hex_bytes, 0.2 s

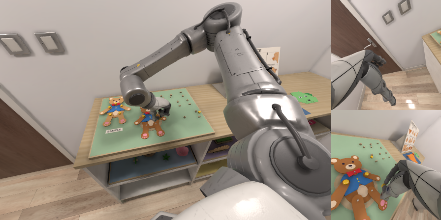R -25 423 410, 1 100 -1, 76 0 65, 0, tips 18 40 122, 19 62 124, 7 48 70, -11 45 63. L -594 166 122, 0 100 0, 58 0 -82, 104, tips 9 10 133, 25 -112 135, 6 -113 135, -11 -113 131. Base. Head -35 42. Camera 500, 0 67 74, 100 0 0

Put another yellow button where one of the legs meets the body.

8A479A89D7F080B799FFF800800800800800800800800800800800800800800800800800800000800800800800800800800800800800800800800800800800800
